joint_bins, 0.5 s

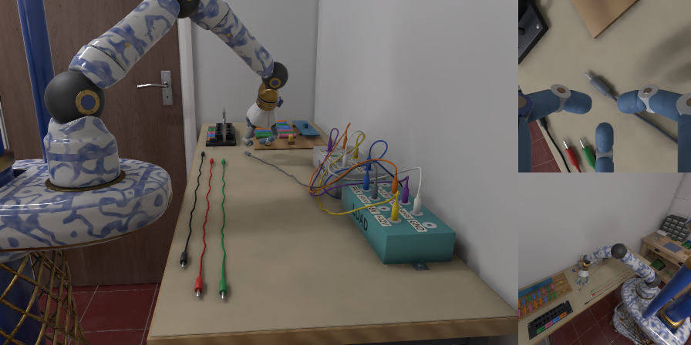R joints -43 46 -14 88 53 54 65, 448 413 903, -20 48 -85, 34 -78 -52, 28, tips 0 -22 132, 19 11 133, -19 11 133. Torso joints 538. Base. Camera 361 -862 1215, 8 95 -31, 100 -8 0

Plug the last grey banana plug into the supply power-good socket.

131 134 131 128 133 125 125 50 128 128 128 128 128 128 128 128 128 128 128 128 128
